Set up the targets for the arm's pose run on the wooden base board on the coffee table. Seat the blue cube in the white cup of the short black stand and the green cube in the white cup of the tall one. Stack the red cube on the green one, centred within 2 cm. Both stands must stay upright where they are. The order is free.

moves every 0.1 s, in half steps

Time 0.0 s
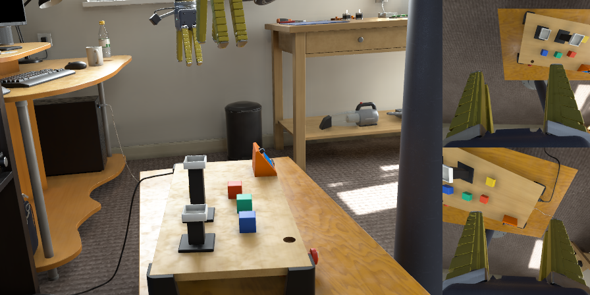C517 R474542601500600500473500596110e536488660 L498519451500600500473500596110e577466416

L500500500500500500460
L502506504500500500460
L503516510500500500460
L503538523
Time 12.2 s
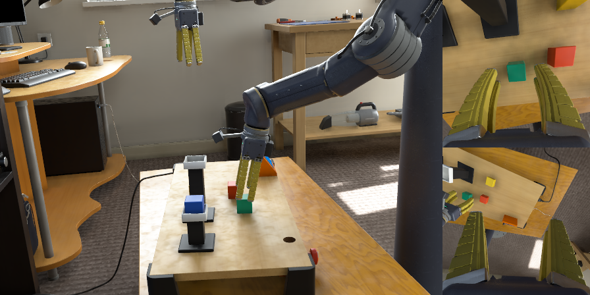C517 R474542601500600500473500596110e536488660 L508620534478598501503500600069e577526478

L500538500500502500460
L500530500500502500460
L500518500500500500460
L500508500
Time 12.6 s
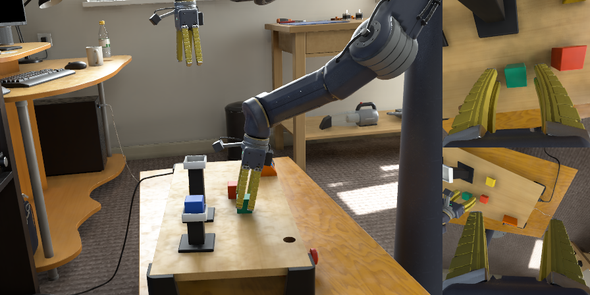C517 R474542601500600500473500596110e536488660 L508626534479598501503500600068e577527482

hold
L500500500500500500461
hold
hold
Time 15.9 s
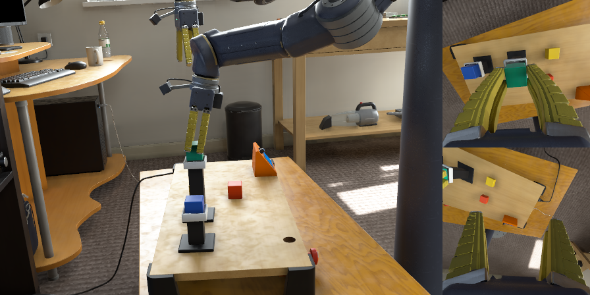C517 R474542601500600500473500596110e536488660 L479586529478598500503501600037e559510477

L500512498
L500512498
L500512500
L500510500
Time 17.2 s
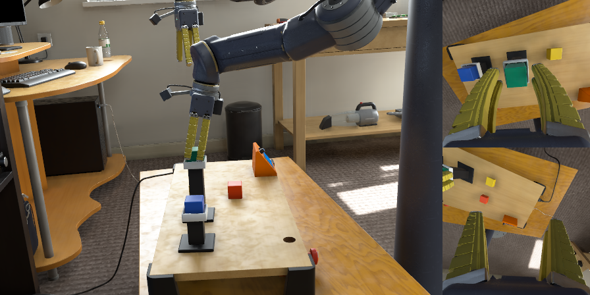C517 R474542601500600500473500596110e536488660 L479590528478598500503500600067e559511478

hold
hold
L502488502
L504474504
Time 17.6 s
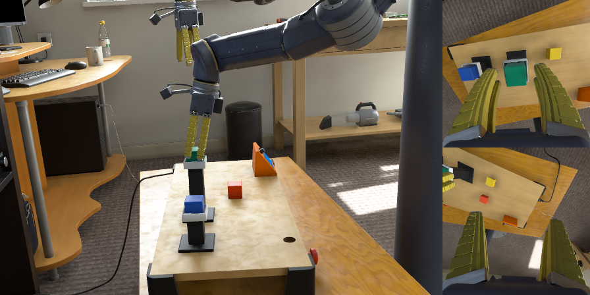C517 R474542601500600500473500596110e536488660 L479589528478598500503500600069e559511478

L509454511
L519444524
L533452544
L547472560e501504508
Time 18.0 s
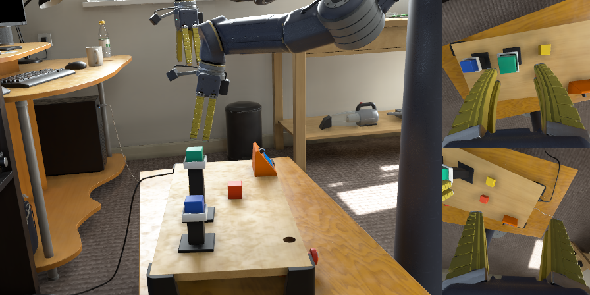C517 R474542601500600500473500596110e536488660 L484578535478598500503500600069e559510476

L556500571
L558526573
L556552571
L549568560
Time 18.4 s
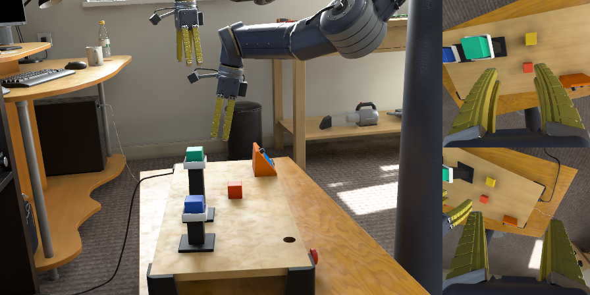C517 R474542601500600500473500596110e536488660 L496585550478598500503500600069e562515482

L541580549
L534588540
L525592531
L518592520
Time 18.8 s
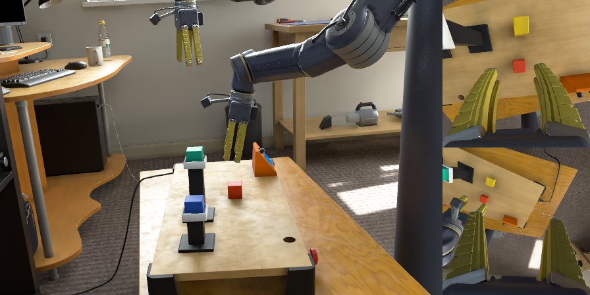C517 R474542601500600500473500596110e536488660 L502603558479598500503501600069e567522493

L511578511
L505564505
L500542500
L502526500e497498510
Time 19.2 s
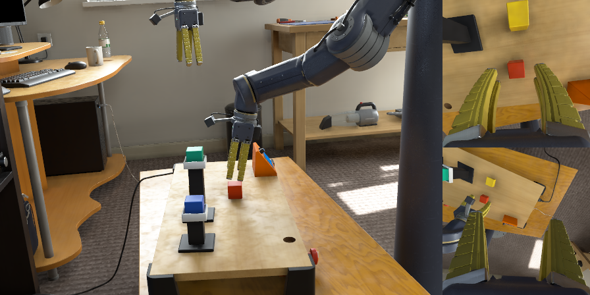C517 R474542601500600500473500596110e536488660 L503615559479598500503501600069e570524500

L500512500e496496502
hold
hold
hold
L500508498
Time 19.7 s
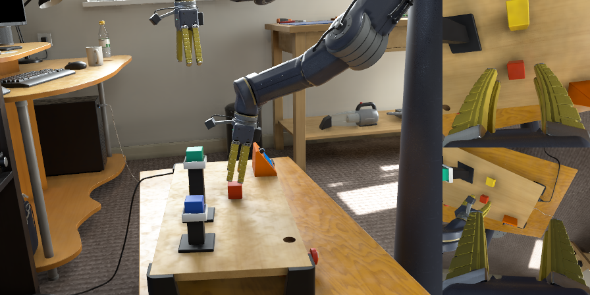C517 R474542601500600500473500596110e536488660 L503616559478598500503500600069e569524500

L500518498
L500530500
L500538500
L500536500
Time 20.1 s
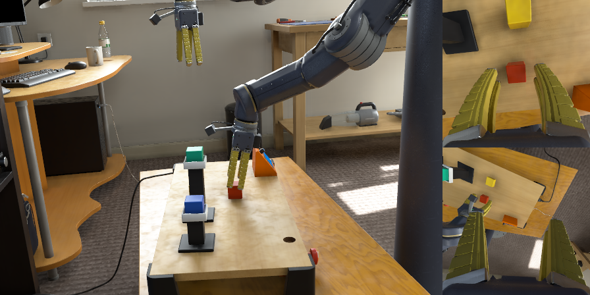C517 R474542601500600500473500596110e536488660 L503622559479598500503500600069e569524504

L500530498500500500460
L500520502502502500460
L500514500502500500460
L500506500500500500461
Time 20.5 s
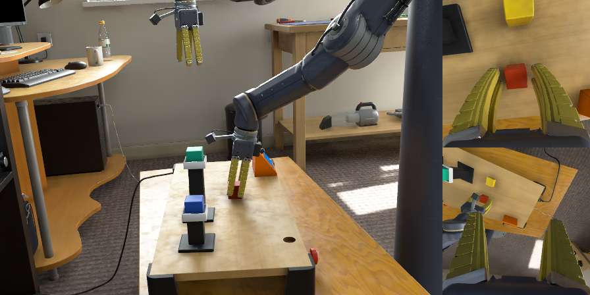C517 R474542601500600500473500596110e536488660 L503627559479598501503499600054e569524507

hold
hold
hold
hold
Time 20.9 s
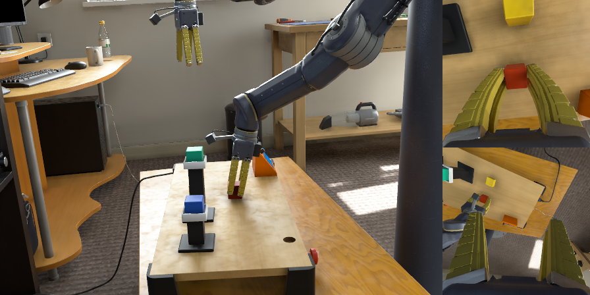C517 R474542601500600500473500596110e536488660 L503627559479598501503500600038e569524508

hold
hold
hold
L500490498
L500474498
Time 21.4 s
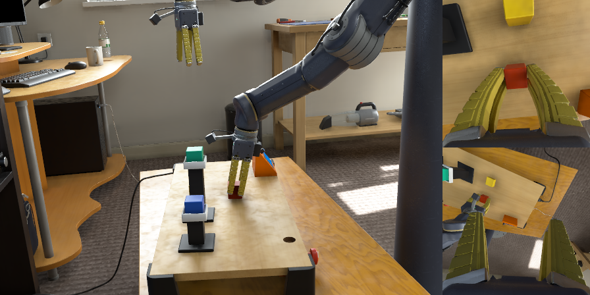C517 R474542601500600500473500596110e536488660 L503626559479598501503500600037e569524507

L498446498500500500490
L496422496
L491404491e487486440
L485398486e481480441
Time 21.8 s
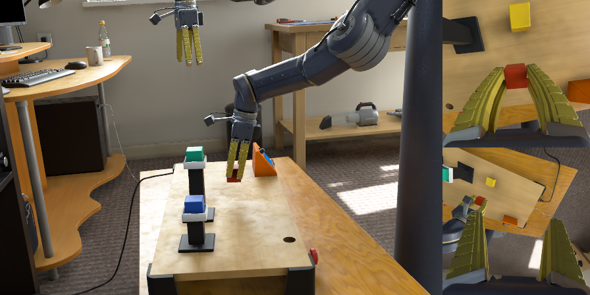C517 R474542601500600500473500596110e536488660 L503614558478598501503500600037e569524496

L480396480e478476447
L477398471
L468402462
L461408455500500500500
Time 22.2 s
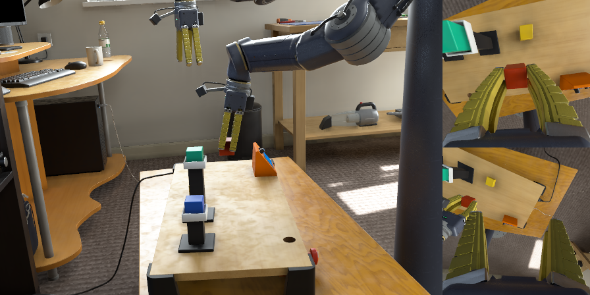C517 R474542601500600500473500596110e536488660 L498590552478598501503500600037e565519485

L454416446
L449428438
L444446429
L442466429
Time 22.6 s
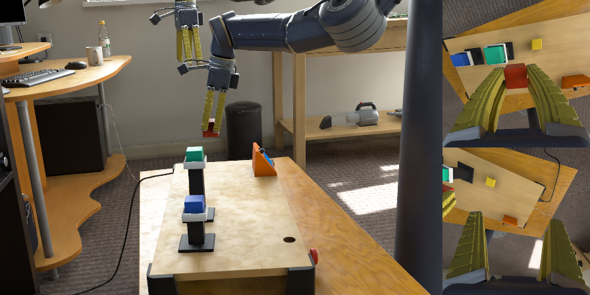C517 R474542601500600500473500596110e536488660 L487575539478598501504500600037e560511476

L449492438
L461512451
L477520471
L489520487
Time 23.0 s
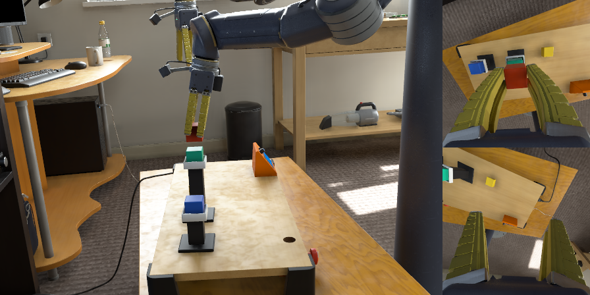C517 R474542601500600500473500596110e536488660 L479576528479598501503500600037e558508473

hold
L500504498
hold
hold
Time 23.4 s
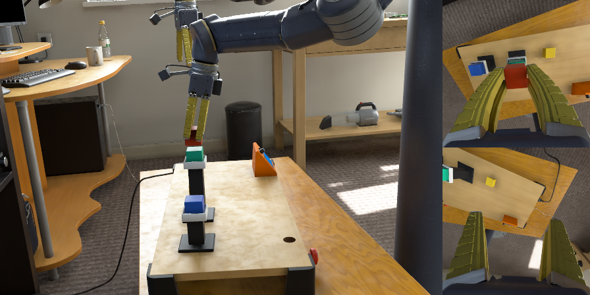C517 R474542601500600500473500596110e536488660 L479577528478598501503500600037e558508473

L500502502
L500506502
L500510502500498500500
L500510500
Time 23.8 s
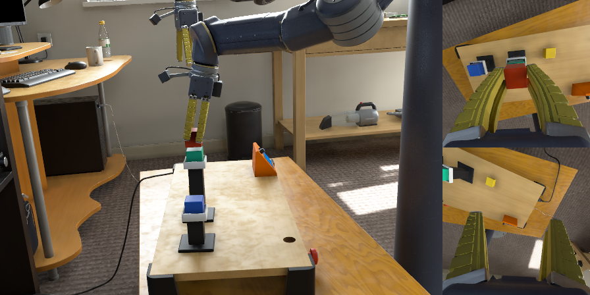C517 R474542601500600500473500596110e536488660 L479579528478598501503500600037e558509474

L500510500
L500510502
L500510502
L500506500
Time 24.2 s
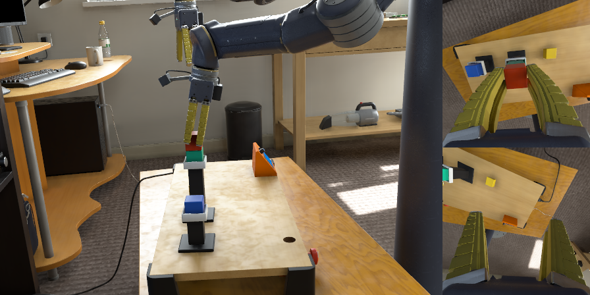C517 R474542601500600500473500596110e536488660 L479581528478598501503500600037e559509475

hold
hold
L500502500500500500535
hold
hold
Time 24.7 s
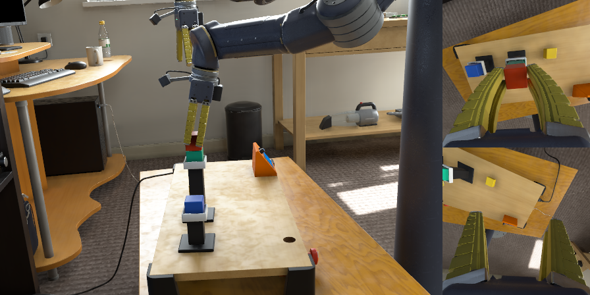C517 R474542601500600500473500596110e536488660 L479581528478598501503500600040e559510475

hold
hold
hold
hold
L502494500
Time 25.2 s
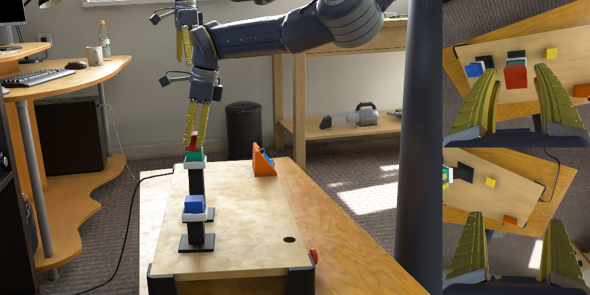C517 R474542601500600500473500596110e536488660 L479581528478598501503500600069e559510475

L502482500
L506464499e494486479
L514442500
L530430498
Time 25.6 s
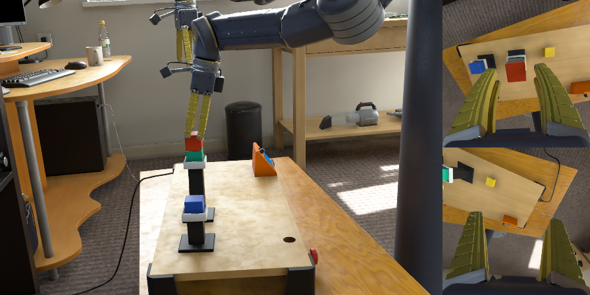C517 R474542601500600500473500596110e536488660 L480574528478597501503500600069e558507471

L546428499
L553440498
L548454500
L538472500
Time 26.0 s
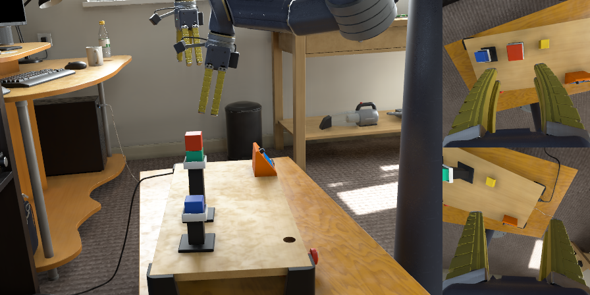C517 R474542601500600500473500596110e536488660 L490561528477597501503500600069e561505463

L526484499
L516492500
hold
hold
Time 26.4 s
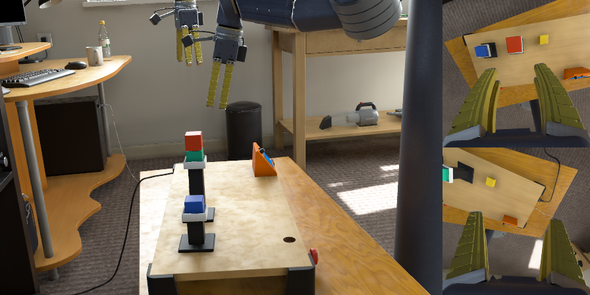C517 R474542601500600500473500596110e536488660 L494559528478597501503500600069e562505461

hold
hold
hold
hold
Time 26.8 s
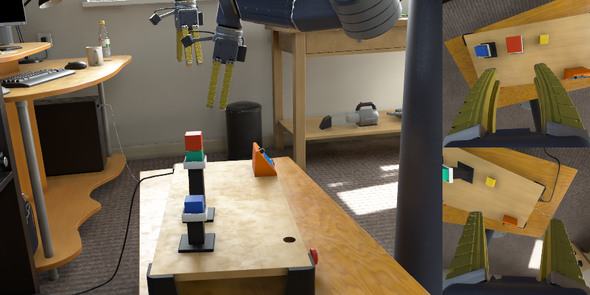C517 R474542601500600500473500596110e536488660 L494559528478598501503500600069e561505461

hold
hold
hold
hold
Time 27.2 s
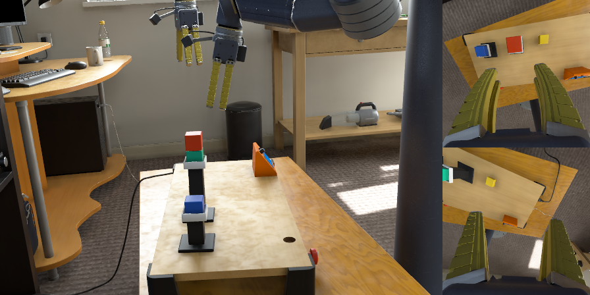C517 R474542601500600500473500596110e536488660 L494559528478598501503500600069e561505461

done
